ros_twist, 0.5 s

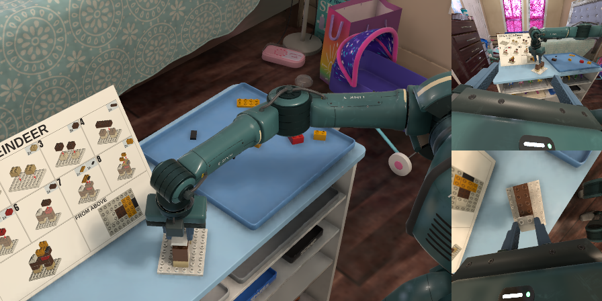R 570 -106 98, -1 -29 -96, -100 3 0, 30. L 361 292 266, 63 -78 -7, -77 -59 -24, 110. Base. Camera 482 741 1039, 0 -76 -65, -100 -1 2

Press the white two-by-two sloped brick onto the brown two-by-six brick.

right_twist: {linear: {x: -0.002, y: -0.002, z: -0.012}, angular: {x: -0.02, y: 0.00, z: 0.00}}
right_gripper: {position: 0.001}
left_twist: {linear: {x: 0.000, y: 0.000, z: 0.000}, angular: {x: 0.00, y: 0.00, z: 0.00}}
left_gripper: {position: 0.110}
cmd_vel: {linear: {x: 0.000, y: 0.000}, angular: {z: 0.000}}
